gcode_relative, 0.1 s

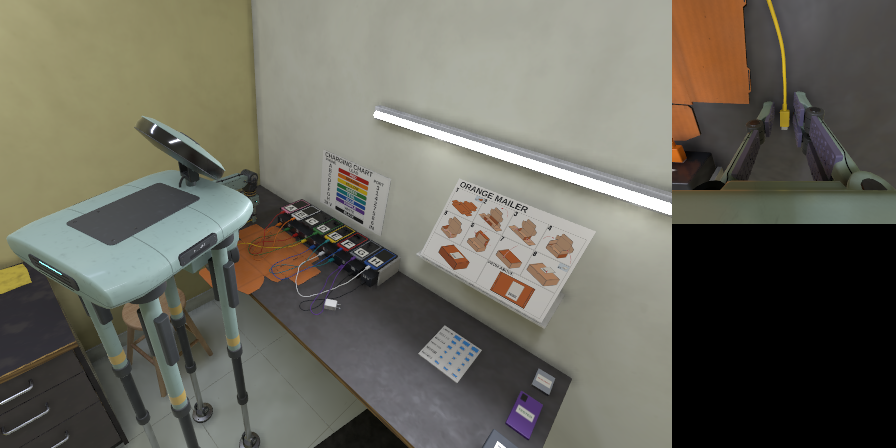R 770 306 778, 0 0 -100, 23 97 0, 24. Base. Camera -475 -756 1808, 77 34 -55, 45 -89 8

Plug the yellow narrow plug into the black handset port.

G91 G1 X0.0 Y0.0 Z0.0 A0.0 B0.0 C0.0 S0.0
